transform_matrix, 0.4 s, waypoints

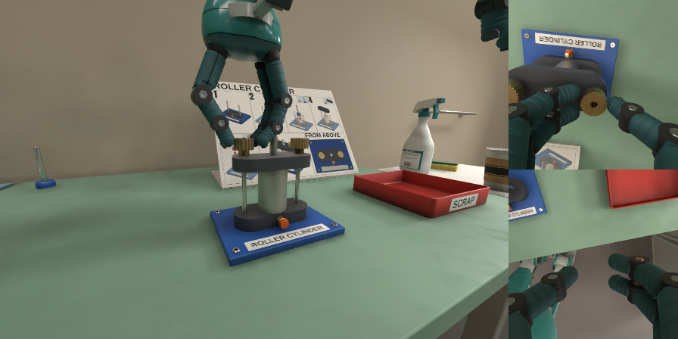R 400 -239 237, 1 1 -100, 26 -96 -1, 29, tips 0 -24 146, 12 22 146, -12 22 146. L 426 21 132, -1 1 -100, -45 89 1, 25, tips 0 22 145, 12 -21 146, -12 -21 146. Base. Head 1 13. Camera 193 2 141, 97 2 -22, 2 -100 0
right matrix: 0.964 0.264 0.010 0.400 0.264 -0.964 0.009 -0.239 0.012 -0.006 -1.000 0.237; gripper: 0.029; thumb: 0.000 -0.024 0.146; index: 0.012 0.022 0.146; middle: -0.012 0.022 0.146
left matrix: -0.891 -0.454 -0.005 0.426 -0.454 0.891 0.009 0.021 0.001 0.010 -1.000 0.132; gripper: 0.025; thumb: 0.000 0.022 0.145; index: 0.012 -0.021 0.146; middle: -0.012 -0.021 0.146
base: 0.000 0.000 0.000
head: 0.024 0.223

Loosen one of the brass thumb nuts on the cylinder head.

left matrix: -0.899 -0.438 -0.003 0.426 -0.438 0.899 0.009 0.021 -0.002 0.009 -1.000 0.132; gripper: 0.018; thumb: 0.000 0.017 0.145; index: 0.012 -0.017 0.146; middle: -0.012 -0.016 0.146
